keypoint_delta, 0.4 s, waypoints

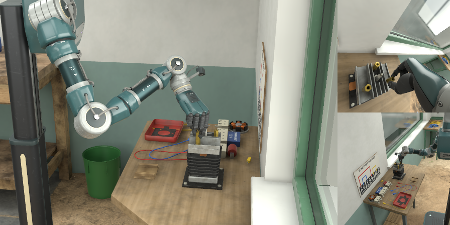R 95 645 1506, 1 100 0, 62 0 -78, 2, tips 15 34 124, 16 59 126, 7 45 63, -10 43 56, -22 42 51. Base. Camera 829, 0 36 93, 100 0 0

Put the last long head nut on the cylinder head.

R503499500483500486510501514t500496500i500502500r500499500l500500500 B500500500
